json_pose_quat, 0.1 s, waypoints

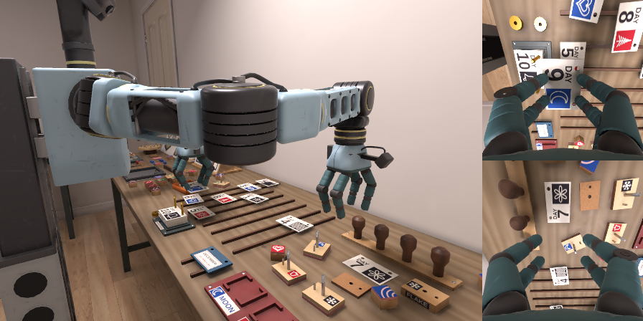R 484 -422 125, 0 1 -100, -100 3 0, 55, tips 19 -36 131, 19 36 131, -19 36 131, -19 -36 131. L 297 -30 116, 0 1 -100, 100 0 0, 38, tips 19 27 131, 19 -27 131, -19 -27 131, -19 27 131. Base. Camera 7 -795 357, 50 84 -22, 85 -52 -4
{"right": {"position": [0.484, -0.422, 0.125], "rotation": [0.004, -0.696, 0.718, 0.002], "gripper": 0.055, "thumb": [0.019, -0.036, 0.131], "index": [0.019, 0.036, 0.131], "middle": [-0.019, 0.036, 0.131], "ring": [-0.019, -0.036, 0.131]}, "left": {"position": [0.297, -0.030, 0.116], "rotation": [0.004, -0.708, -0.706, -0.001], "gripper": 0.038, "thumb": [0.019, 0.027, 0.131], "index": [0.019, -0.027, 0.131], "middle": [-0.019, -0.027, 0.131], "ring": [-0.019, 0.027, 0.131]}, "base": [0.000, 0.000, 0.000]}

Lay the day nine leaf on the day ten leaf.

{"right": {"position": [0.485, -0.418, 0.126], "rotation": [0.000, -0.695, 0.719, -0.001], "gripper": 0.056}, "left": {"position": [0.299, -0.026, 0.116], "rotation": [0.004, -0.708, -0.706, 0.000], "gripper": 0.023, "thumb": [0.019, 0.021, 0.129], "index": [0.019, -0.018, 0.129], "middle": [-0.019, -0.017, 0.129], "ring": [-0.019, 0.017, 0.128]}}
